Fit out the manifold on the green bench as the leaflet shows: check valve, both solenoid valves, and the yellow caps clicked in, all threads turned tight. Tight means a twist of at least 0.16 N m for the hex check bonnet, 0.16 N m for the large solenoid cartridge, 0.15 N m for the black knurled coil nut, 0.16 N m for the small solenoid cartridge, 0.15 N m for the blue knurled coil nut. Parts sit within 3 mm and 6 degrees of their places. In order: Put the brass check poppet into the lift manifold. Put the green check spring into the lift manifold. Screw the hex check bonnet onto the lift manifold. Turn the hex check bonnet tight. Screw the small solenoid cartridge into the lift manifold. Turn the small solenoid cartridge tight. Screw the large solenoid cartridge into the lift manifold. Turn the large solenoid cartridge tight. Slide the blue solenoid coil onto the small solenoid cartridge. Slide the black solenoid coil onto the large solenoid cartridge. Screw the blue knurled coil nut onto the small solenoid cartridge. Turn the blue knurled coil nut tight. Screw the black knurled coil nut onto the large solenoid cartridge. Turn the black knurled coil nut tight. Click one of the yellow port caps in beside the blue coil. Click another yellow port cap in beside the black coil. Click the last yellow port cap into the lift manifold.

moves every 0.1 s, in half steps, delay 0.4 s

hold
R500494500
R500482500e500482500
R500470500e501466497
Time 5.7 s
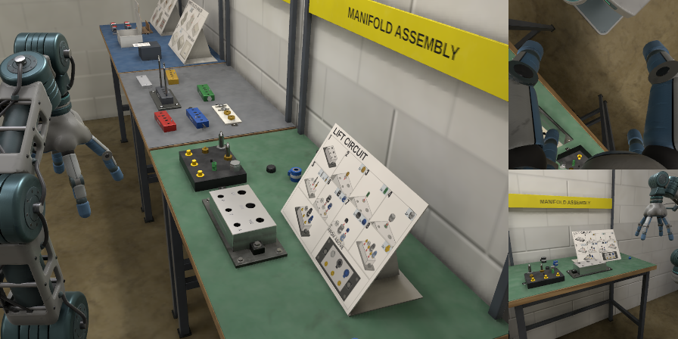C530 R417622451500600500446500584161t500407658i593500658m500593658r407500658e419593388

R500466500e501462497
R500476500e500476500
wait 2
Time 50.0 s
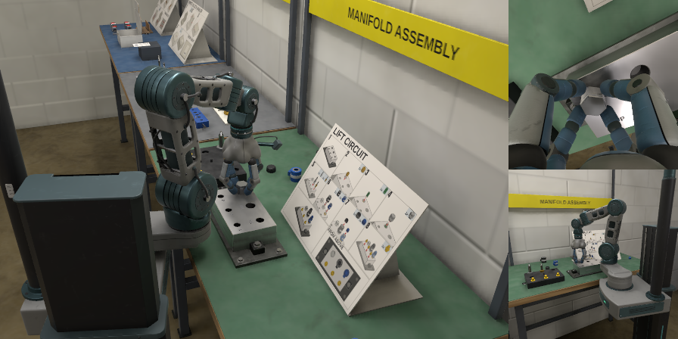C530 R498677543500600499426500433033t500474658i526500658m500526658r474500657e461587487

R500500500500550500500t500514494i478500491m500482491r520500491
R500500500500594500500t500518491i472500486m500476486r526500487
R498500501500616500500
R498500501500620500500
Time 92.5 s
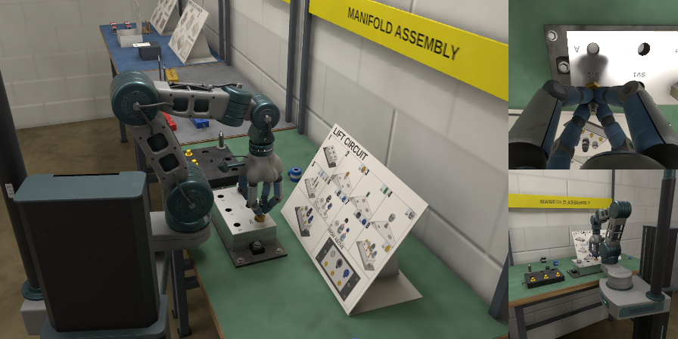C530 R511672509500600500551500586007t500487656i513500657m500513657r487500657e444590488

R498498501500622500500
R498498501500622500500
R498498501500622500500
R498498501500622500500
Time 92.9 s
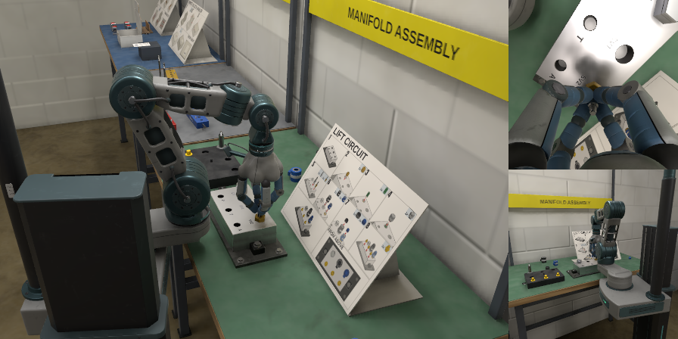C530 R511672509500600500599500514007t500487656i513500657m500513657r487500657e441590497

R498498501500622500500
R498498501500622500500
R499498503500622500500e504496528
R499498503500622500500
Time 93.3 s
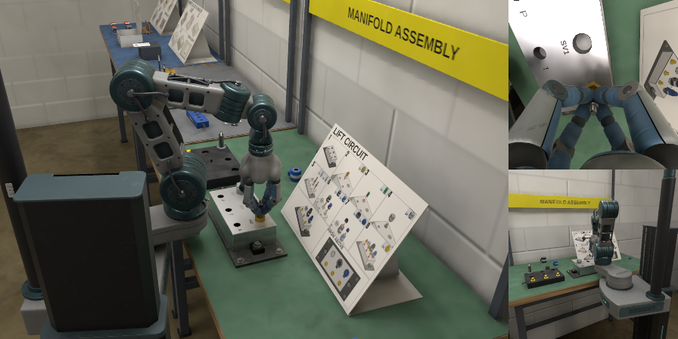C530 R511672509500600500573500432007t500487656i513500657m500513657r487500657e440590506

R498498501500620500500
R499498503500620500500
R499498503500622500500
R499498503500616500500
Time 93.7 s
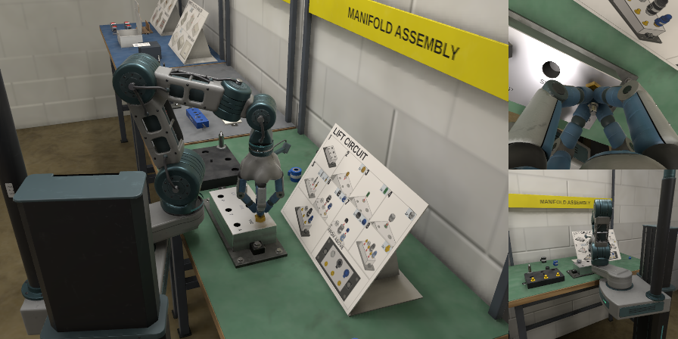C530 R511672509500600500493500400007t500487656i513500657m500513657r487500657e441589513

R501498502500600500500t500521486
R500498500500582500500
R500498500499562498500
R501498502499544498500
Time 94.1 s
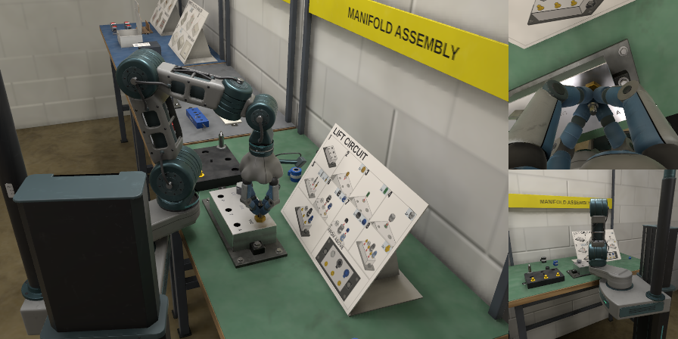C530 R511672509500600500419500441007t500487656i513500657m500513657r487500657e442587519

R501498502500524500500
hold
hold
Rt500519489i470499479m500470478r529499479
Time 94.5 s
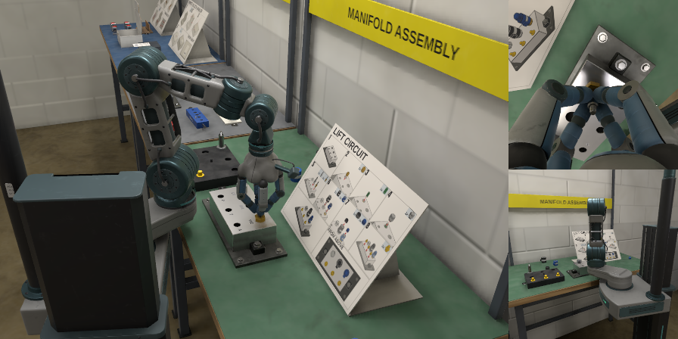C530 R511672509500600500400500491007t500486656i513500657m500512657r487500656e442587522

Rt500508496i487500493m500487493r513500493
Rt500499500i501500500m500501500r499500500
Rt500497500i503500500m500503500r497500500
R500498500t500496500i504500500m500504500r496500500
hold
Rt500499500
Rt500499500i502500500m500503500r497500500
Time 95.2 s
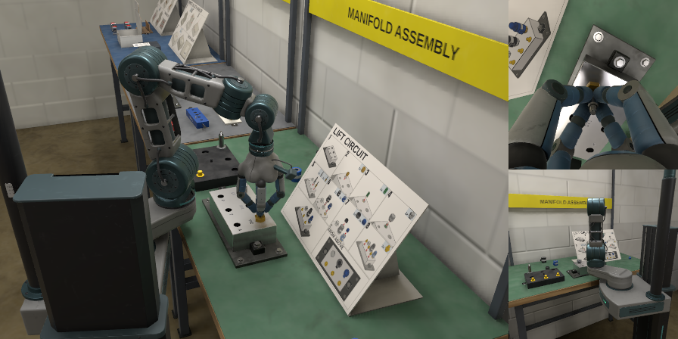C530 R511672509500600500400500497009t500486656i514500657m500513657r486500657e443587522

Rt500498501i502500500m500503500
Ri502500500
Rr498500501
Ri501500500m500501500
Rt500499500
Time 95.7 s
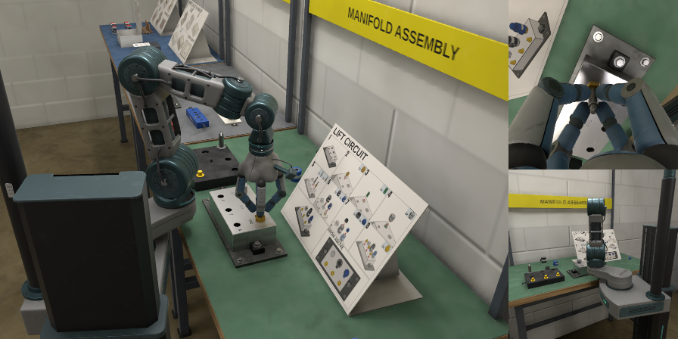C530 R511672509500600500400500498017t500482656i518500657m500518657r482500657e442587522

hold
R500500500500484500500
R500500500500446500500e495504487
R500500500500412500500
R500500500500398500500
R500500500500396500500t500504500i495500500m500495500r506500500
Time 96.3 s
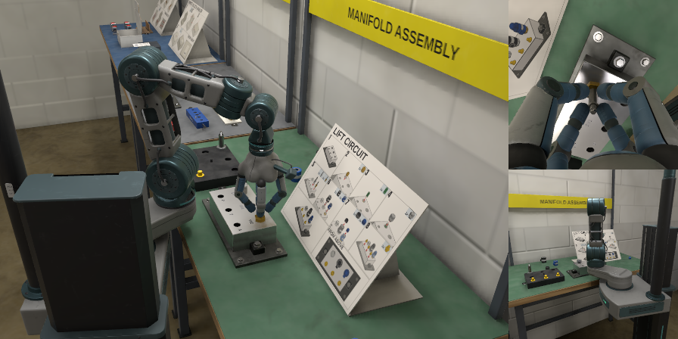C530 R511672509500600500400500498022t500480657i520500657m500520657r479500658e443587522

R498500501500396500500
R500500500500412500500t500504500
R500500500500452500500t500504500i495500500m500495500r506500499
R500500500501484502500t500504500i495500500m500495500r506500500
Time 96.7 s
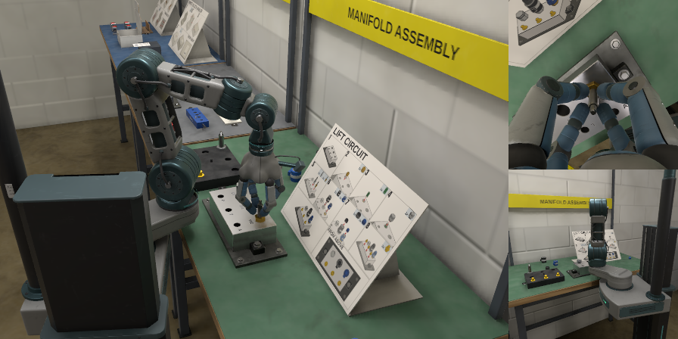C530 R511672509500600500415500447022t500479657i520500657m500520657r479500658e442588519

Rt500505500i500500499m500499500r501500500
Rt500506497i489500494m500489494r511500494
R500502500500504500500t500515490i475500484m500475484r525500483
R500502500500532500500t500522484i464500474m500464473r536500472
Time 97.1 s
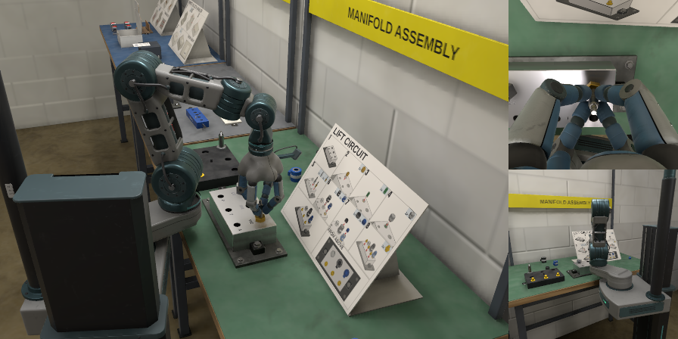C530 R511672509500600499459500409013t500484657i516500658m500516658r485500658e441588517

R500500500500568500500t500522485i464500474m500464473e499500507
R500498500499588498500m500465474
R500498500499594498500
R500498500500592500500
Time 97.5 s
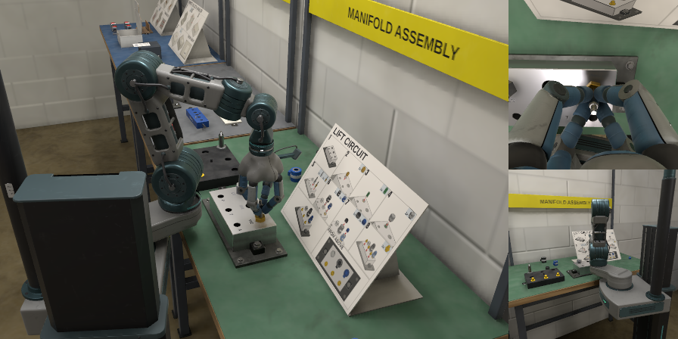C530 R511672509500600500459500409008t500487657i514500657m500514657r487500657e442588517

R499498498500586500500r534500474
R500498500500570500500
R499498498500556500500
R499500498500534500500
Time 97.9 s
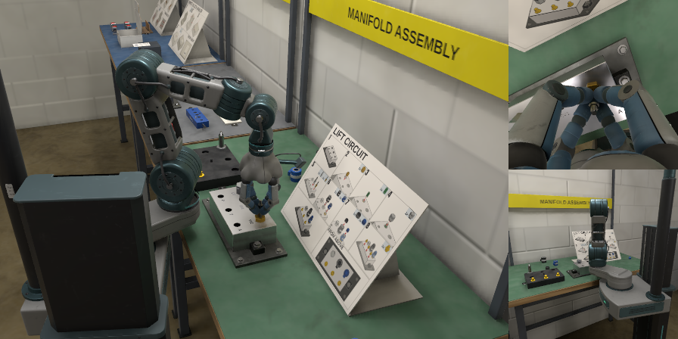C530 R511672509500600500418500443007t500488656i514500657m500513657r488500657e442588519

R499500498500516500500i464500472
hold
hold
Rt500513493i477500486m500477486r522500487
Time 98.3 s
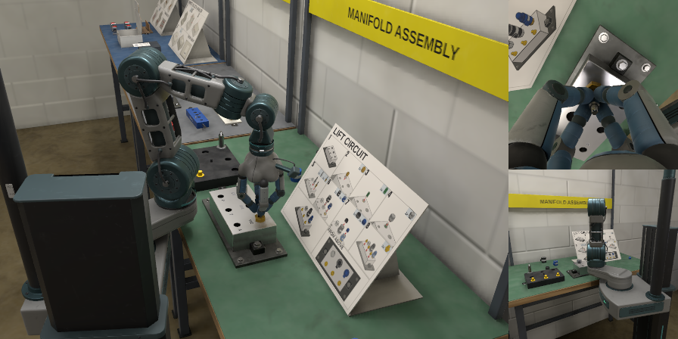C530 R511672509500600500400500490007t500488656i514500657m500513657r488500657e442587521

R499498498t500502499i496500498m500496498r504500498
Rt500498500i502500500m500502500r498500500
Rt500497500i504500500m500504500r497500500
Rt500497499i504500499m500504499r497500499
Ri503500500
Rt500498500m500502500
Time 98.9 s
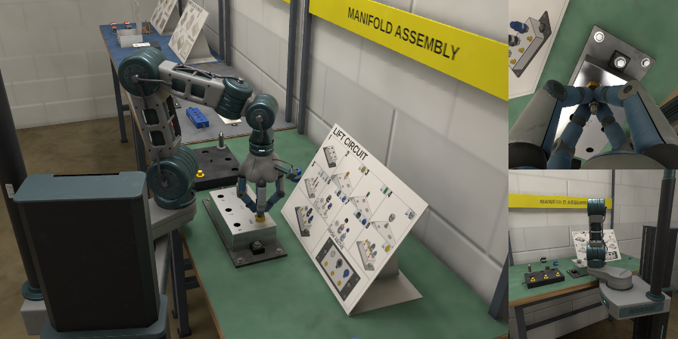C530 R511672509500600500400500496008t500487656i514500657m500514657r488500657e443587522

Rt500499500i502500500m500502500r497500500
Rt500499501
Rt500498501i501500500r497500500
Rm500501501r498500501
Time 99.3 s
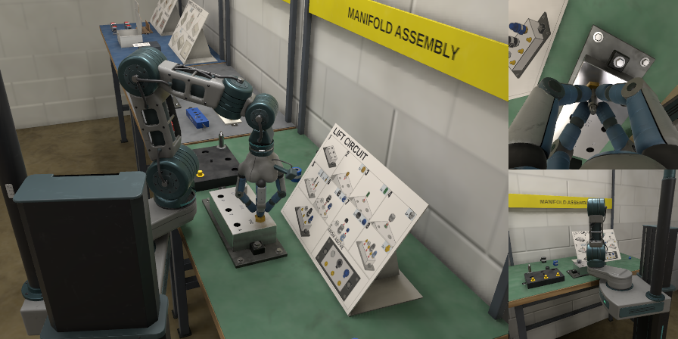C530 R511672509500600500400500497016t500483656i518500657m500518657r484500657e443587522

Rt500498501m500501501
hold
R500498500
R498480501
R498456501t500497500i503500500m500503500r497500500
R498438508500492500500
R496430518500480500500
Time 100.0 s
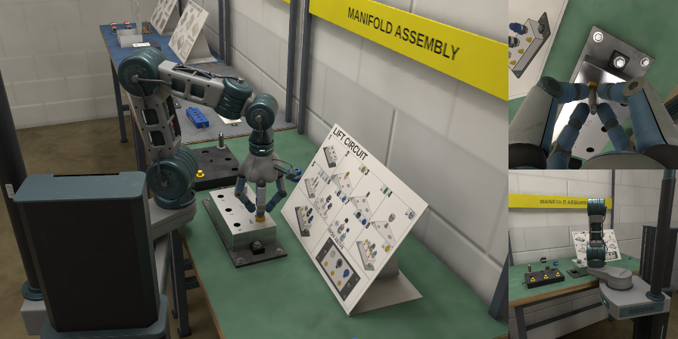C530 R511672509500600500400500497022t500480657i520500657m500520658r480500658e443587522

R488444545500460500500
R479466578500440500500e470504491
R471488605501418502500e472502486
R467502618501402502500
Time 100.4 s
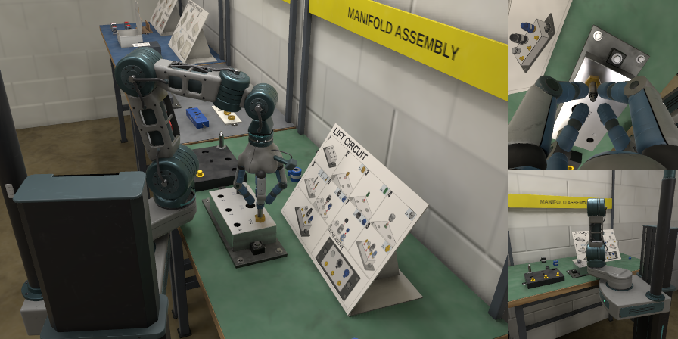C530 R510664510500600500400500496026t500478657i522500657m500522658r478500658e440588522

R466510621501392502500
R464512622500386500500
R467510618503382501500
R469510615503382501500
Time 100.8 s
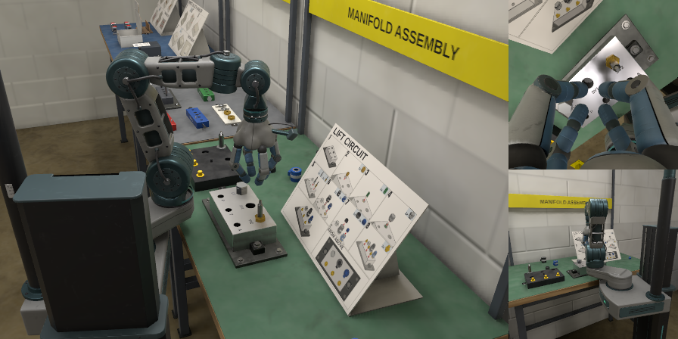C530 R507656524500600500410500456028t500477657i523500657m500523658r477500658e434588521

R470512612503382501500
R470512612503382501500e540494515
R470510612503380501500
R470510612503380501500
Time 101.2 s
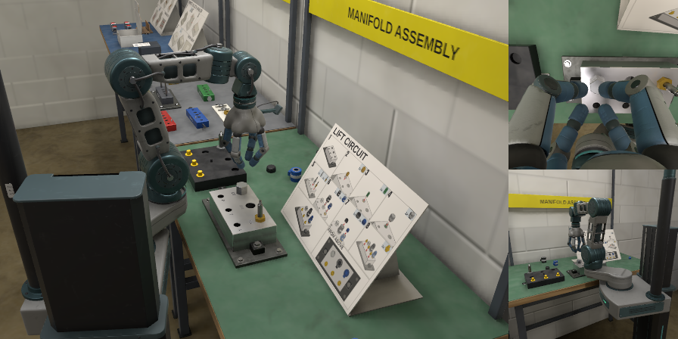C530 R499658549500600499470499405028t500477657i523500657m500523658r477500658e434587519

R468512616503382501500
R467512618503382501500
R466512621503384501500
R467512623502390499500
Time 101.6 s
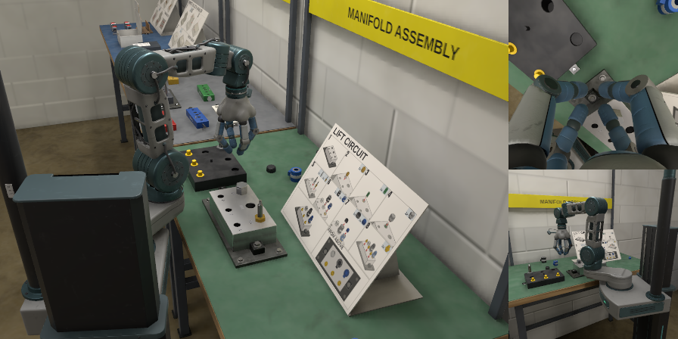C530 R493660573500600499552499415028t500477657i523500657m500523658r477500658e442586523

R466514621502402499500
R469514615503414501500
R477510592503436501500
R484508566503458501500
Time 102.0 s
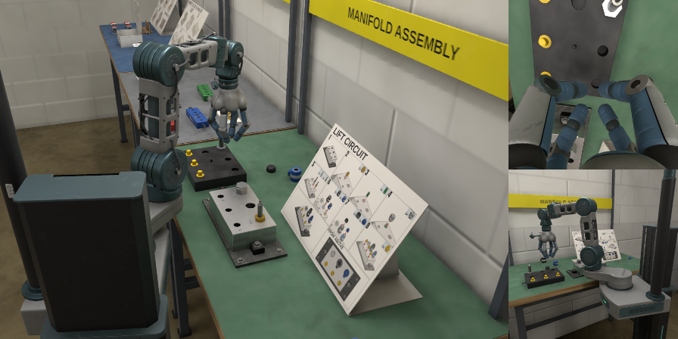C530 R486662597500600499599500483028t500477657i523500657m500523658r477500658e450587536

R491504537502478499500
R496502514502492499500
hold
hold
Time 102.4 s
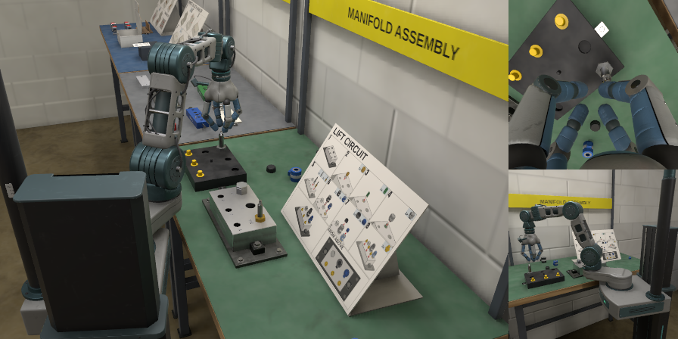C530 R480664620500600499590501543028t500477657i523500657m500523658r477500658e454592553

hold
hold
R503518501
R503538501
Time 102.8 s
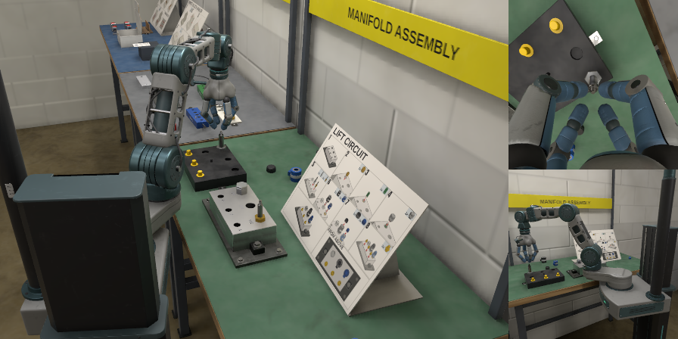C530 R478665625500600500585500552028t500477657i523500657m500523658r477500658e454594557

R502554499
R501558497t500504500i495500500m500495500r506500500
R499548498
R500534500t500505500m500495500r506500500
